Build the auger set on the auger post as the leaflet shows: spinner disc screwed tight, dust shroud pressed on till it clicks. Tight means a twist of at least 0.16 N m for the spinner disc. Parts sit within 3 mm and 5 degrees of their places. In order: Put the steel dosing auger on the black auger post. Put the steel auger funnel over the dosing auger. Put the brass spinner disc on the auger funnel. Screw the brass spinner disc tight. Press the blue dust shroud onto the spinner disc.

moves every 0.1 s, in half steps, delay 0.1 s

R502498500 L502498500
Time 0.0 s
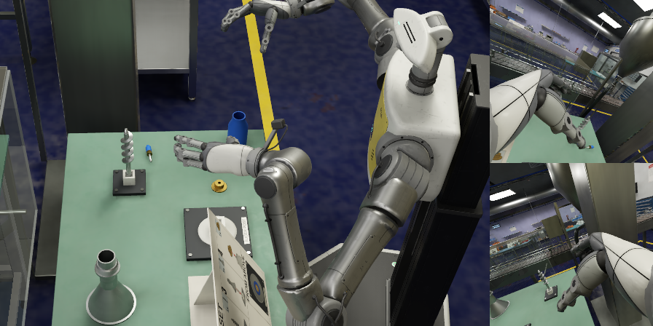C546 R521812673450552431414477545104t509490633i525612635m507613635r489613631e607829765 L499800560464544582593512534104t509510633i525388635m506387635r489387631e563849478

hold
R502500500 L502500500
Re502500498 Le506502503
hold
Re506494499 Le512500502
Re508494499 Le514500502
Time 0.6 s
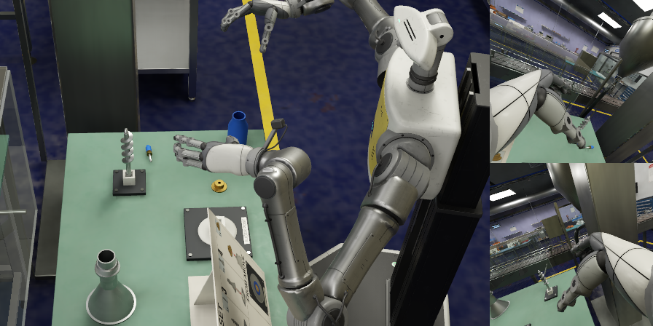C546 R521812673450552431414477545104t509490633i525612635m507613635r489613631e607828765 L499800560464544582593512534104t509510633i525388635m506387635r489387631e564849478

Re510492499 Le516498504
Re510492497 Le518498505
Re512490498 Le520496505
Re512490498 Le522496505
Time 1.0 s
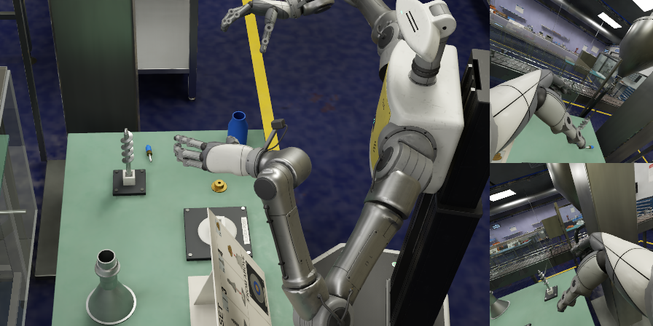C546 R521812673450552431414477545104t509490633i525612635m507613635r489613631e611826765 L499800560464544582593512534104t509510633i525388635m506387635r489387631e568848479

Re513490496 Le523496507
Re515490496 Le525496508
Re515488494 Le527494508
Re515488494 Le529492508
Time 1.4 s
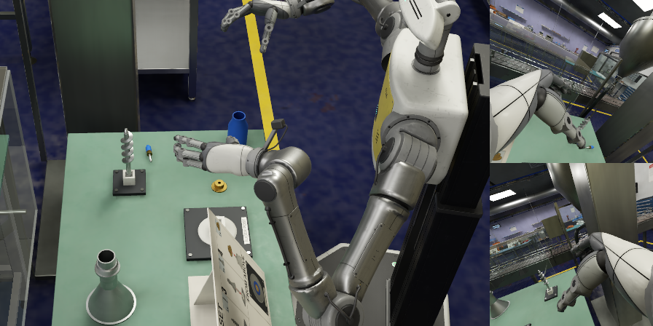C546 R521812673450552431414477545104t509490633i525612635m507613635r489613631e613824764 L499800560464544582593512534104t509510633i525388635m506387635r489387631e573847480

Re517488494 Le529492508
Re517488494 Le529490510
Re515488492 Le527490510
Re515488494 Le527490510
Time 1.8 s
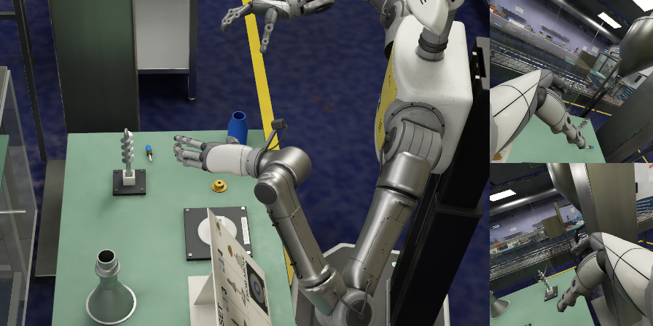C546 R521812673450552430414477545104t509490633i525612635m507613635r489613631e617821763 L499800560464544582593512534104t509510633i525388635m506387635r489387631e579845482

Re513488494 Le525490508
Re513490494 L504498501e523490507
Re511490493 Le519490507
Re509490495 Le517490506
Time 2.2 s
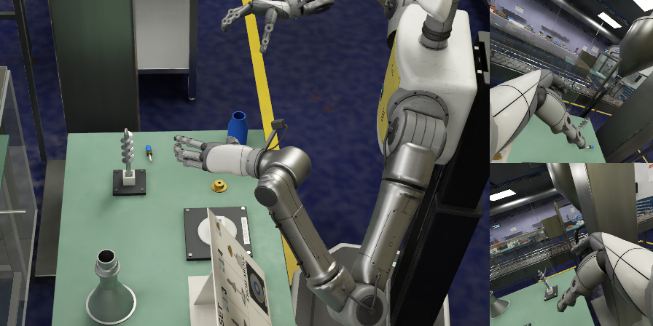C546 R521812673450552430414477545104t509490633i525612635m507613635r489613631e621818761 L499800560464544582593512534104t509510633i525388635m506387635r489387631e586842484

Re507492495 L502498498e513492506
L502496498e509494505
Le504496503
R504496501
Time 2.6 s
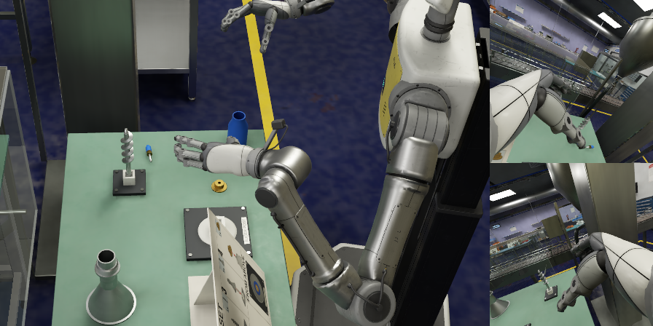C546 R521812673450552431414477545104t509490633i525612635m507613635r489613631e623816760 L499800560464544582593512534104t509510633i525388635m506387635r489387631e589841485

hold
hold
R502498498
hold
hold
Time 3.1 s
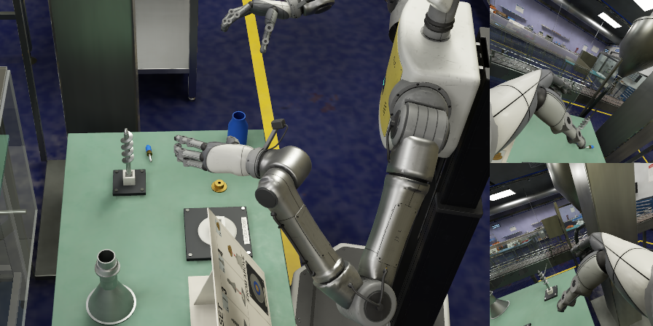C546 R522812673450552431414477545104t509490633i525612635m507613635r489613631e623816760 L499800560464544582593512534104t509510633i525388635m506387635r489387631e589841485

B499503502
B495511508
B490523517
B485535525
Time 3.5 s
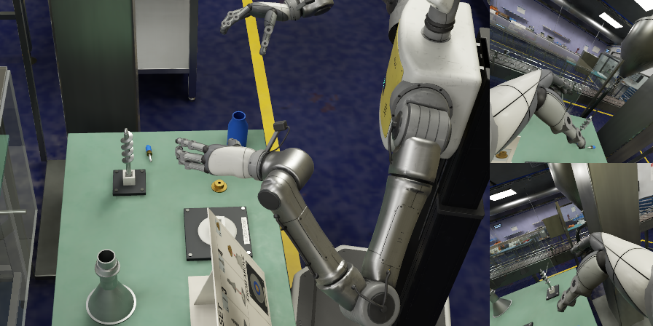C546 R521812667452552429412478543104t509490633i525612635m507613635r489613631e621816755 L501799553462545581592512537104t509510633i525388635m506387635r489387631e593841478

B481544532
B477551537
B475555540
B474557541
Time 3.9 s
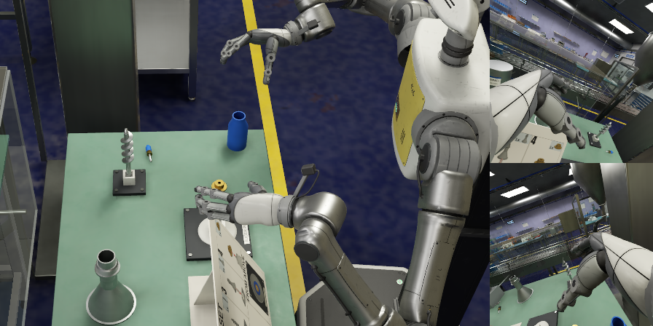C546 R523812634459552425409477534104t509490633i525612635m507613635r489613631e614816737 L513800519455544577588512545104t509510633i525388635m506387635r489387631e609841459

B475554540
B477550537
B481544532
B485534525
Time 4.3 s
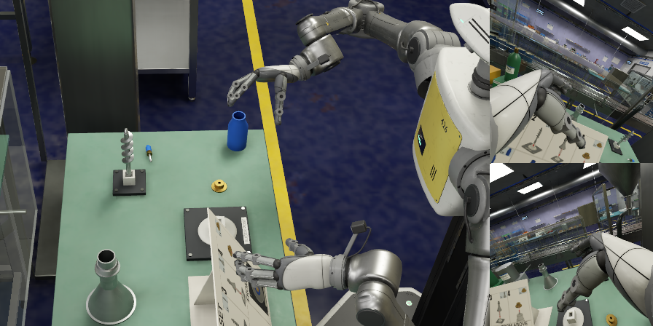C546 R530811592468552421405477522104t509490633i525612635m507613635r489613631e607816703 L535800477445544571582512556104t509510633i525388635m506387635r489387631e640841427

B490523517
B495511508
hold
hold
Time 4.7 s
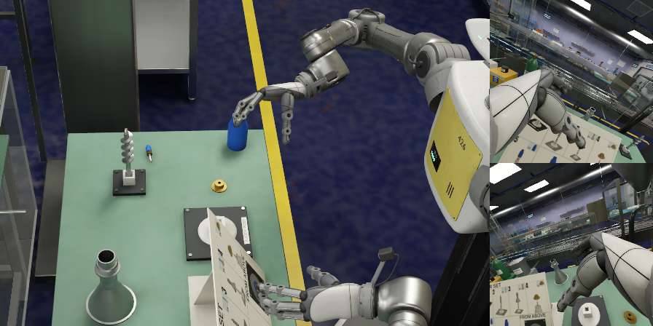C546 R532812583471552420405477520104t509490633i525612635m507613635r489613631e606816695 L541800468443544569580512558104t509510633i525388635m506387635r489387631e647841420

hold
hold
hold
hold
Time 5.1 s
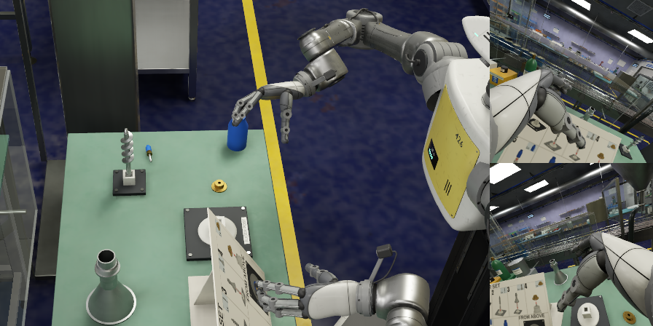C546 R532812583471552420405477519104t509490633i525612635m507613635r489613631e606816695 L541800468443544569580512558104t509510633i525388635m506387635r489387631e648841420

hold
hold
hold
Rr500495501
